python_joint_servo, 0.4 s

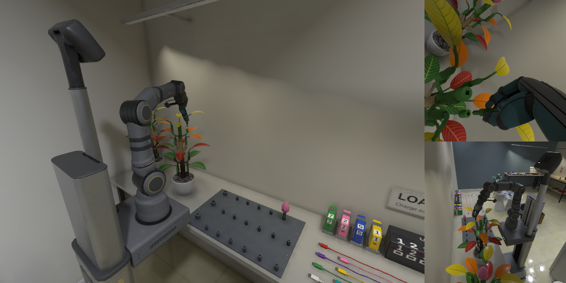R joints 7 -8 26 92 10 56 -38, 447 170 458, 22 -19 -96, 66 75 0, 4, tips 13 31 105, 20 48 105, 5 47 106. Torso joints 581. Base. Camera -322 -626 715, 74 59 -34, 62 -78 -2
arm.servo_j([0.120, -0.136, 0.450, 1.602, 0.179, 0.970, -0.655])
arm.gripper.move(0.004)
arm.move_thumb(0.013, 0.031, 0.105)
arm.move_index(0.020, 0.048, 0.105)
arm.move_middle(0.005, 0.047, 0.106)
torso.move(0.581)
base.move(0.000, 0.000, 0.000)

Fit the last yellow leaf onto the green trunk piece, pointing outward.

arm.servo_j([0.115, -0.149, 0.442, 1.661, 0.201, 0.925, -0.684])
arm.gripper.move(0.000)
arm.move_thumb(0.013, 0.037, 0.103)
arm.move_index(0.020, 0.046, 0.105)
arm.move_middle(0.005, 0.043, 0.104)
